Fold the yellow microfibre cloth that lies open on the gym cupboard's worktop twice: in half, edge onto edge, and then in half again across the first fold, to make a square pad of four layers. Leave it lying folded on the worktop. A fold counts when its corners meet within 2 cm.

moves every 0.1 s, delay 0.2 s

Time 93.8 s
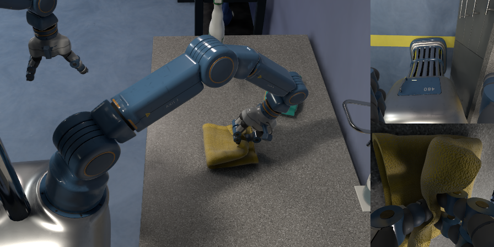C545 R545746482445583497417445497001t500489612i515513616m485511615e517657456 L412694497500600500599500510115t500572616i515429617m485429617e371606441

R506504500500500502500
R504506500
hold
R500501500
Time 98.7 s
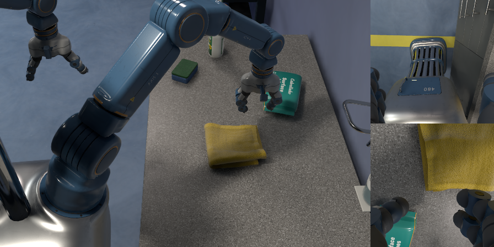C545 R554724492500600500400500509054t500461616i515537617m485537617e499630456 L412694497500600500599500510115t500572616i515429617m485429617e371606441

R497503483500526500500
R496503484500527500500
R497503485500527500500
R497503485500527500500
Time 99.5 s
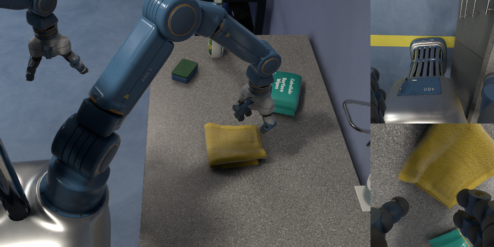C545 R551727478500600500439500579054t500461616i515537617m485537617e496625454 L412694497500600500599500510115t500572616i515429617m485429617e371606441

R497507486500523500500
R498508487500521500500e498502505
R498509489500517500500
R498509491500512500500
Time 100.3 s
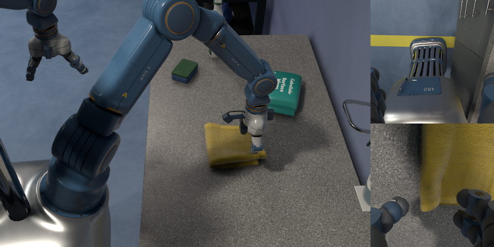C545 R549734468500600500489500599054t500461616i515537617m485537617e495625456 L412694497500600500599500510115t500572616i515429617m485429617e371606441

hold
R500511500t500505500i500495500m500495500
R500522500
R500523500t500505500m500495500
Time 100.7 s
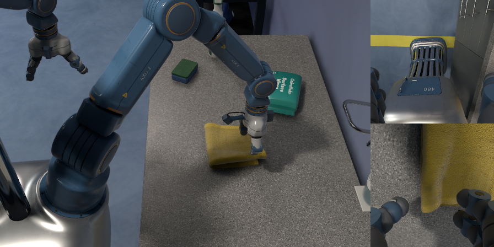C545 R549736468500600500490500599053t500462616i515537617m485537617e496626456 L412694496500600500599500510115t500572616i515429617m485429617e371606441

R500519500t500502500i500499500m500498500
R500515500t500505499i500496499m500496499
R500512500t500502500i500499500m500498500
Rt500505499i500496499m500495499
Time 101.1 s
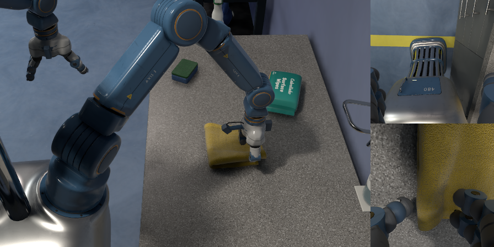C545 R549745468500600500490500599044t500466616i515533617m485533617e500632458 L412694497500600500599500510115t500572616i515429617m485429617e371606441

R500501499t500499500i500500501m500500501
Rm500501500
hold
R500500500t500502501i500497500m500497500
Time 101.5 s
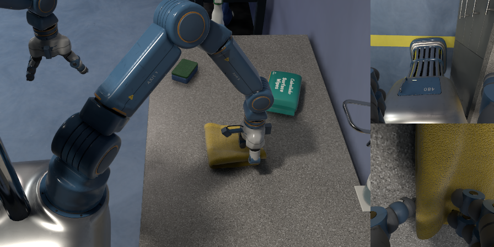C545 R549747468500600500490500599040t500468615i515531617m485531617e500633459 L412694497500600500599500510115t500572616i515429617m485429617e371606441

Rt500508500i500491499m500491500
Rt500511500i500487499m500488500
Rt500512500i500488500m500488500
Rt500512500i500488500m500488500
Rt500502499i500498499m500497499
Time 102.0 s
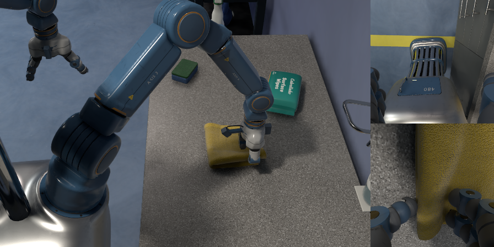C545 R549747468500600500490500599030t500473616i515526617m485526618e500633459 L412694497500600500599500510115t500572616i515429617m485429617e371606441

Rt500505498i500495498m500495498
Rt500507496i500494497m500493497
hold
R500500500
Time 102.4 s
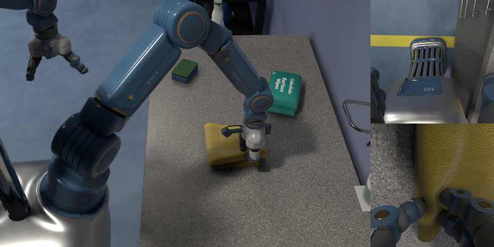C545 R549747468500600500490500599013t500482615i515517617m485517617e500633459 L412694497500600500599500510115t500572616i515429617m485429617e371606441

hold
R500501500
Rt500501500
hold
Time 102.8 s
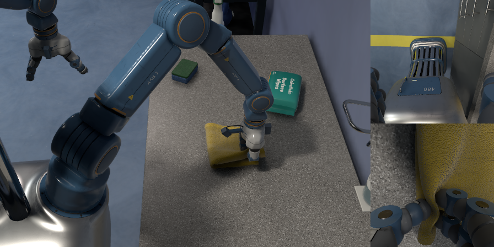C545 R549747468500600500490500599003t500487613i515513615m485512615e500633459 L412694497500600500599500510115t500572616i515429617m485429617e371606441

R500500499
hold
R500501500
hold
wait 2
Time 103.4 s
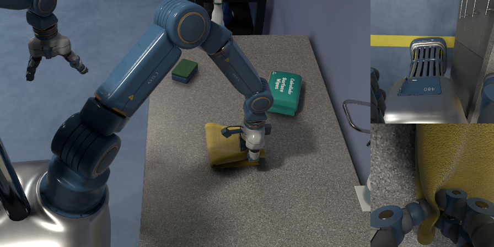C545 R549748468500600500490500599002t500487613i515512615m485512615e501633459 L412694497500600500599500510115t500572616i515429617m485429617e371606441

R499495501
R497490502
R494488503
R492489504
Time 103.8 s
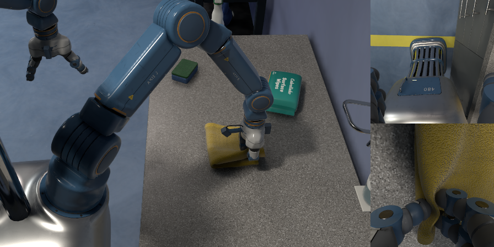C545 R549746469500600500490500599002t500487613i515512615m485512615e500633459 L413694497500600500599500510115t500572616i515429617m485429617e371606441

R491497503
R492506502t500501499
R495511500
R498510499
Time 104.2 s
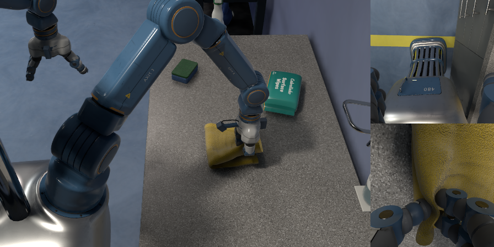C545 R545744470500600500490500599002t500487613i515512615m485512615e497630459 L412694497500600500599500510115t500572616i515429617m485429617e371606441

R499505499t500501500
Ri500499500
R500500500
hold
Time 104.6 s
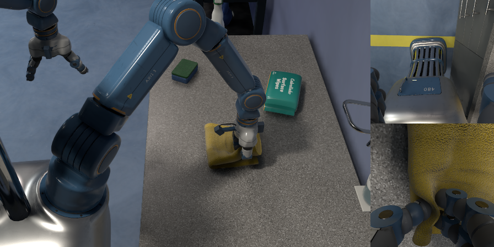C545 R544747470500600500490500599002t500488613i515512615m485512615e498631459 L412694497500600500599500510115t500572616i515429617m485429617e371606441

Ri500498499m500498499
Ri500499499m500499499
R500500499t500495501i500504501m500504501
R500501499t500486502i500514502m500514502
Rt500480503i500519502m500518502
R500501500t500483502m500517502
Rm500512501
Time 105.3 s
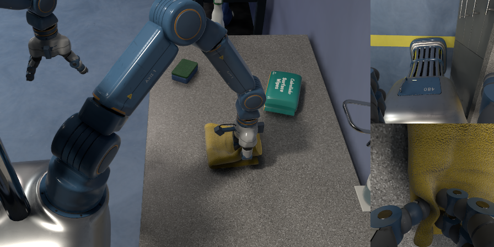C545 R544748470500600500490500599014t500481614i515518616m485517616e498632459 L412694497500600500599500510115t500572616i515429617m485429617e371606441

hold
R500500500
R500499500
R501493500
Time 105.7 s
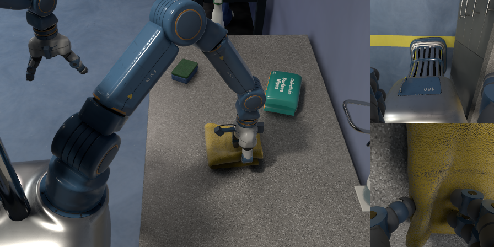C545 R544748470500600500490500599040t500468616i515530617m485530618e499632459 L412694497500600500599500510115t500572616i515429617m485429617e371606441

R501485502
R503478507
R507475515500502500500
R513478526500507500500
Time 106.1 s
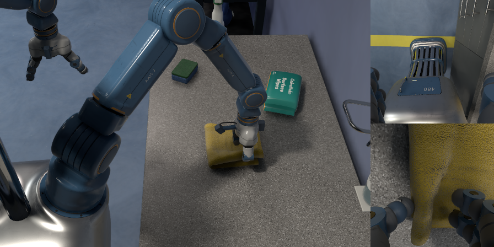C545 R544745470500600500490500599042t500467616i515531617m485532618e497630459 L413694497500600500599500510115t500572616i515429617m485429617e371606441

R517485533499511501500e494513519
R516494534499511501500e498519522
R514500531500510500500e501520519
R512502524501508499500
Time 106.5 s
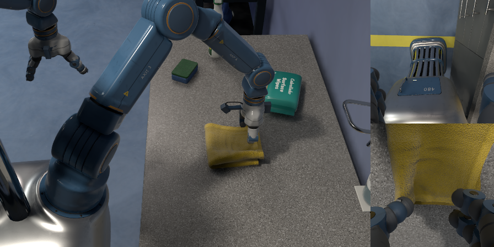C545 R550735481500600500499500600042t500467616i515531617m485532618e494631463 L412694496500600500599500510115t500572616i515429617m485429617e371607441

R508502518501506500500
R504501510
hold
hold
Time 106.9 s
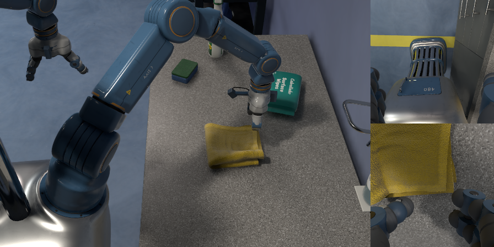C545 R555736492500600500512500599042t500467616i515531617m485532618e495638469 L412694497500600500599500510115t500572616i515429617m485429617e371606441

hold
hold
R502501498500506501500
R502503496499512502500
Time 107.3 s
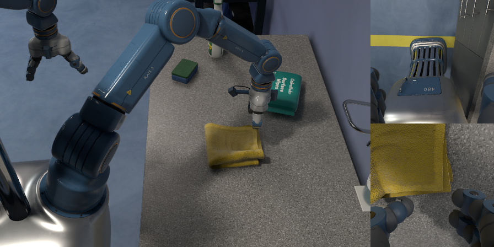C545 R555736493500600500512500599042t500467616i515531617m485532618e495639469 L412694497500600500599500510115t500572616i515429617m485429617e371606441

R502504495499517502500
R502505495499521503500
R502506496499524504500
R501506496498526504500
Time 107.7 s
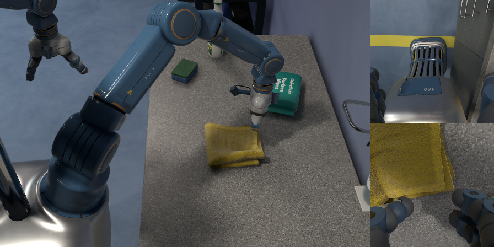C545 R556737492497600500533502595042t500467616i515531617m485532618e496642470 L412694497500600500599500510115t500572616i515429617m485429617e371606441

R500506497497527504500
R500506498497527504500
R501506497497526504500
R501506498497525504500e503514505
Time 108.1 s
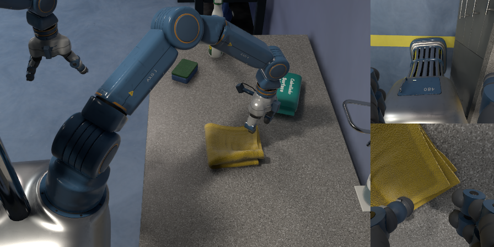C545 R556740490490599498567508574042t500467616i515531617m485532618e498647472 L412694497500600500599500510115t500572616i515429617m485429617e371606441

R500506498496524504500
R499506499496522504500
R500506499496520503500
R500505498496518502500
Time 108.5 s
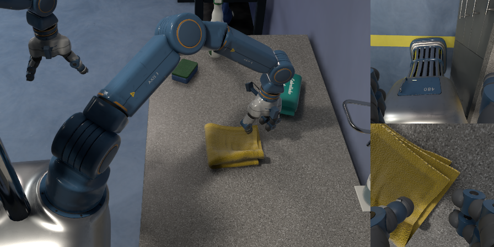C545 R556743490483599498589516543042t500467616i515531617m485532618e500653474 L412694497500600500599500510115t500572616i515429617m485429617e371606441

R500505499497515502500
R500505499498513502500
R500508499498509502500
R499511499499505501500
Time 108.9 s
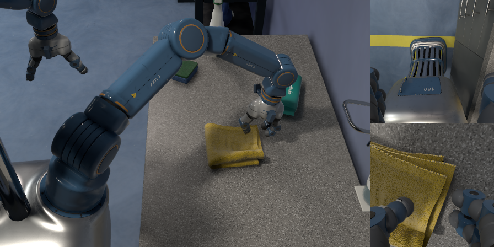C545 R556745489479598498596521520042t500467616i515531617m485532618e501656474 L412694497500600500599500510115t500572616i515429617m485429617e371606441

R499511499
R499509499
R500505500
hold
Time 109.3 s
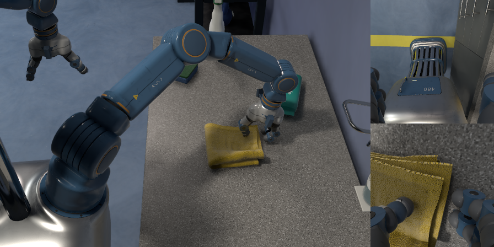C545 R556749489477597498597523510042t500467616i515531617m485532618e502659475 L413694497500600500599500510115t500572616i515429617m485429617e371606441

hold
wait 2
R498499499t500503500i500498500m500497500
R496499499t500509500i500492500m500491500
R495499499t500512500i500488500m500487500
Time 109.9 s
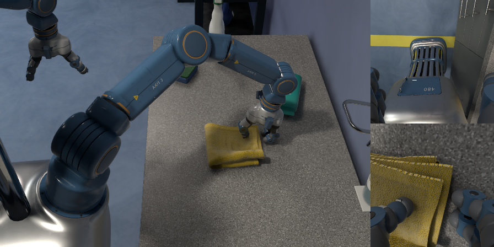C545 R556751489478597498597523510042t500467616i515531617m485532618e502660475 L412694497500600500599500510115t500572616i515429617m485429617e371606441

R495498499t500512500i500488500m500487500
R495498499t500512500i500488500m500488500
R496498500t500504498i500497498m500496498
R496499500t500508496i500494497m500493496
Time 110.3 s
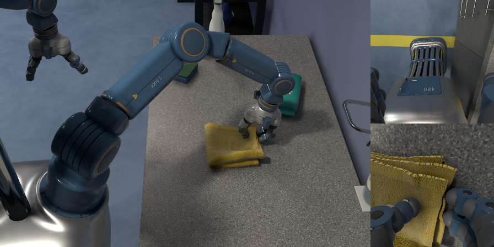C545 R554750489478597498597522510024t500476616i515523618m485523618e501658475 L412694497500600500599500510115t500572616i515429617m485429617e371606441

R496499499t500510495i500491496m500490495
R496499499i500492497
R496499499m500494498
R496500499
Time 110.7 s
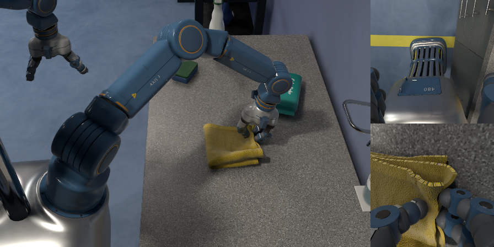C545 R552750489478597498597522510008t500485614i515516616m485514616e500657476 L412694497500600500599500510115t500572616i515429617m485429617e371606441

R497500500
hold
hold
Rm500498499
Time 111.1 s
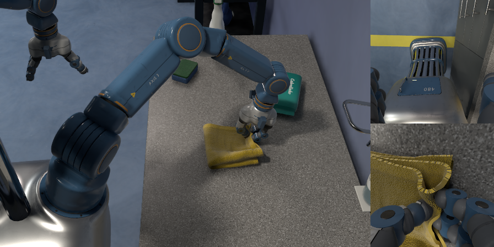C545 R551750489478597498597522510000t500489612i515512615m485510615e499655476 L412694497500600500599500510115t500572616i515429617m485429617e371606441

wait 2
R499496500
R497492501500500501500
R497490502499499503500
R497491502499498505500
R498495504499498506500
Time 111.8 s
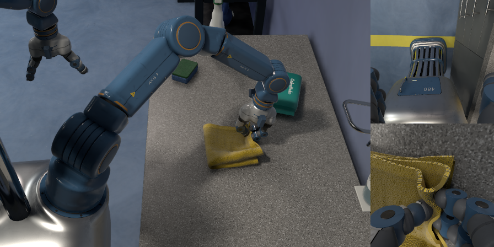C545 R550748489476597497597524510000t500489612i515512615m485510615e499654476 L412694497500600500599500510115t500572616i515429617m485429617e371606441

R499498505499498506500
R500502504500498506500
R500506502500499505500
R501508501500499504500
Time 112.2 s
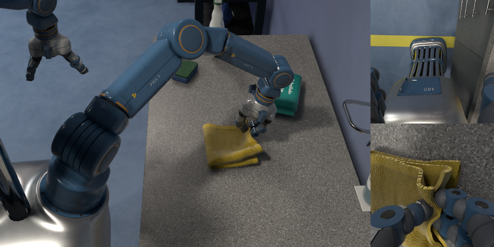C545 R549746490469595495594531513000t500489612i515512615m485510614e501657475 L412694497500600500599500510115t500572616i515429617m485429617e371606441

R501507500500499503500
R500504500
hold
R500500499
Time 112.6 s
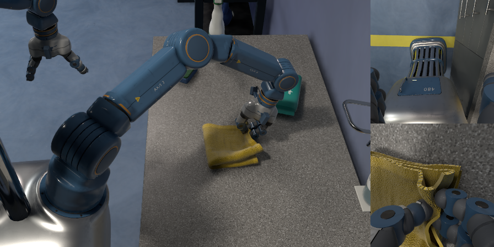C545 R550749491463593494592537514000t500489612i515512615m485510614e504662474 L413694497500600500599500510115t500572616i515429617m485429617e371606441

hold
hold
hold
Rt500499500i500500501m500501500
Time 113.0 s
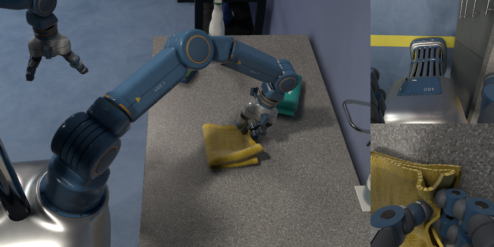C545 R550749491463593494592537514000t500489612i515512615m485510614e504663474 L412694497500600500599500510115t500572616i515429617m485429617e371606441

R500499500t500489503i500510503m500511503
Rt500477504i500521503m500521503
Rt500474503i500520502m500524503
Ri500519501m500521501
Rt500488500
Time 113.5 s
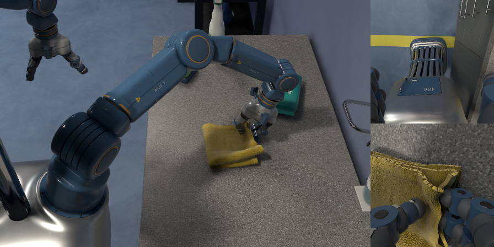C545 R550749491463593494592537514022t500477616i515522617m484520617e504663474 L412694497500600500599500510115t500572616i515429617m485429617e371606441

hold
hold
hold
hold
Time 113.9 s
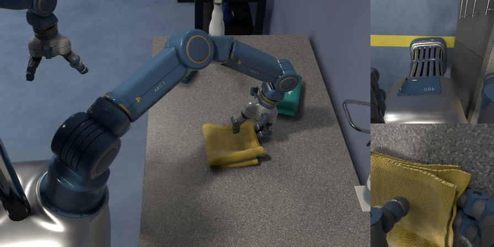C545 R550749491463593494592537514053t500461616i515537618m484537617e504663474 L412694497500600500599500510115t500572616i515429617m485429617e371606441

R500499500
hold
R500498500
R500497500
R501497499
R501497499
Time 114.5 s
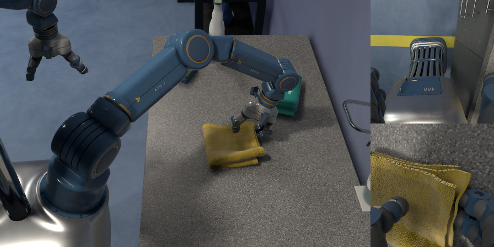C545 R550748491463593494592537514054t500461616i515537618m484538617e504662474 L412694497500600500599500510115t500572616i515429617m485429617e371606441

R503495500e500502501
R505492501
R507488501500500499500
R509483501500500497500
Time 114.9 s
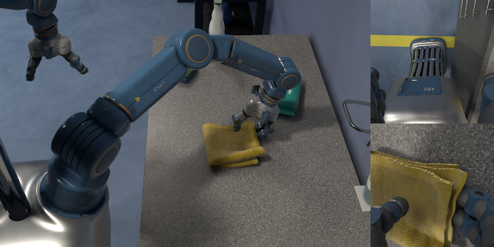C545 R551747491463593494592537514054t500461616i515537618m484538617e504662474 L412694497500600500599500510115t500572616i515429617m485429617e371606441

R507480502501500494500
R505479504502500490500
R502479506502500487500
R500480508502500486500
